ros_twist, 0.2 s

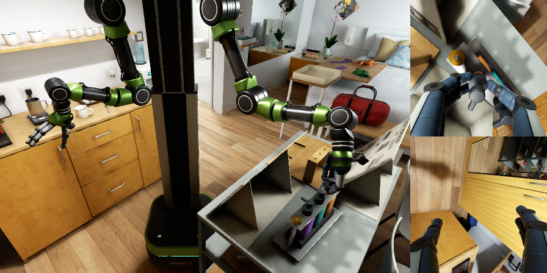R 302 -481 198, 45 -45 -77, 74 -29 61, 126, tips 0 -75 146, 12 74 147, -12 74 147. L 524 590 161, -2 0 -100, 99 -13 -2, 23, tips 0 21 144, 12 -19 146, -12 -19 146. Base. Camera 1130 156 744, -85 1 -53, 1 100 0

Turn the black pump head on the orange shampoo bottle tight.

right_twist: {linear: {x: 0.000, y: 0.000, z: 0.000}, angular: {x: 0.00, y: 0.00, z: 0.00}}
right_gripper: {position: 0.126}
right_thumb: {thumb_x: 0.000, thumb_y: 0.000, thumb_z: 0.000}
right_index: {index_x: 0.000, index_y: 0.000, index_z: 0.000}
right_middle: {middle_x: 0.000, middle_y: 0.000, middle_z: 0.000}
left_twist: {linear: {x: -0.001, y: -0.004, z: 0.000}, angular: {x: 0.00, y: 0.01, z: -2.20}}
left_gripper: {position: 0.007}
left_thumb: {thumb_x: 0.000, thumb_y: 0.014, thumb_z: 0.008}
left_index: {index_x: 0.000, index_y: -0.008, index_z: 0.006}
left_middle: {middle_x: 0.000, middle_y: -0.008, middle_z: 0.006}
cmd_vel: {linear: {x: 0.000, y: 0.000}, angular: {z: 0.00}}
